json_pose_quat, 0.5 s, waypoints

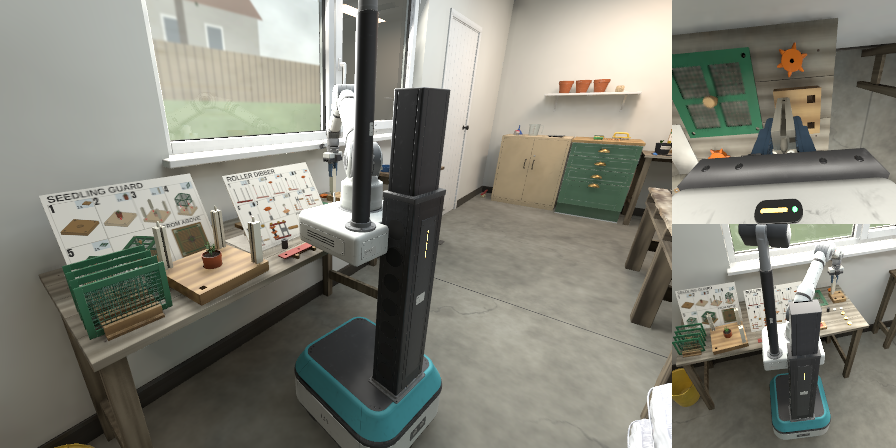R 627 -380 873, 1 0 -100, 13 -99 0, 26. Base. Camera -638 767 1209, 69 -64 -35, -68 -73 0
{"arm": {"position": [0.627, -0.380, 0.873], "rotation": [0.000, 0.998, 0.067, 0.005], "gripper": 0.026}, "base": [0.000, 0.000, 0.000]}

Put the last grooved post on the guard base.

{"arm": {"position": [0.590, -0.346, 0.983], "rotation": [-0.003, 0.998, 0.067, 0.003], "gripper": 0.016}}
